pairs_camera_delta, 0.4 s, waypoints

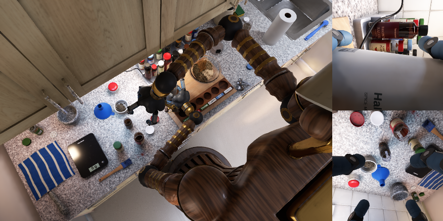R -105 -7 1064, -37 35 86, -86 21 -46, 105, tips 0 -62 179, 62 0 178, 0 62 178, -63 0 179. L 12 -161 1372, -56 -72 40, -61 4 -79, 132, tips 0 78 179, 88 1 179, 0 -73 179, -72 0 179. Base. Camera 1333, 3 -34 -94

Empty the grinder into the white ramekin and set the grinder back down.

R: position x=-1 y=+0 z=+0 rotation rx=+0.0 ry=+0.1 rz=+0.0 grip=-1 index index_x=-1 index_y=+0 index_z=+0 middle middle_x=+0 middle_y=+0 middle_z=+0 ring ring_x=+0 ring_y=+0 ring_z=+0 | L: position x=-1 y=+1 z=+1 rotation rx=+0.3 ry=+0.7 rz=-0.8 grip=-5 thumb thumb_x=+0 thumb_y=-4 thumb_z=+0 index index_x=-3 index_y=-1 index_z=+0 middle middle_x=+0 middle_y=+2 middle_z=+0 ring ring_x=-1 ring_y=+0 ring_z=-1 | base forward=+0 left=+0 turn_left=+0.0
